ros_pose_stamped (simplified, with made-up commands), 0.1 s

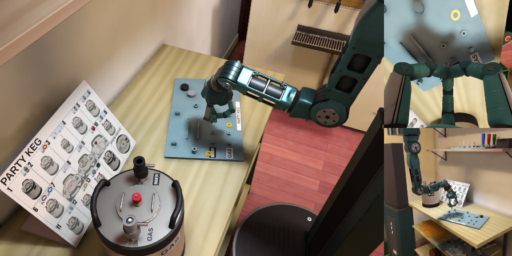R 400 -120 911, 0 -1 -100, -60 80 -1, 1, tips 0 -9 136, 8 5 136, -8 5 136. Base. Camera 321 665 1705, 14 -67 -73, -98 -20 0
pose: {position: {x: 0.4001, y: -0.1204, z: 0.9108}, orientation: {x: 0.318, y: -0.948, z: 0.005, w: 0.004}}
gripper: {position: 0.0014}
thumb: {thumb_x: 0.0000, thumb_y: -0.0087, thumb_z: 0.1364}
index: {index_x: 0.0081, index_y: 0.0047, index_z: 0.1365}
middle: {middle_x: -0.0078, middle_y: 0.0045, middle_z: 0.1364}
base: {forward: 0.0000, left: 0.0000, turn_left: 0.000}

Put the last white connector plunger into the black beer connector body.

pose: {position: {x: 0.4383, y: -0.0828, z: 0.9437}, orientation: {x: 0.392, y: -0.920, z: 0.001, w: 0.003}}
gripper: {position: 0.0000}
thumb: {thumb_x: 0.0000, thumb_y: -0.0057, thumb_z: 0.1344}
index: {index_x: 0.0051, index_y: 0.0027, index_z: 0.1345}
middle: {middle_x: -0.0048, middle_y: 0.0025, middle_z: 0.1343}
base: {forward: 0.0001, left: 0.0000, turn_left: 0.000}
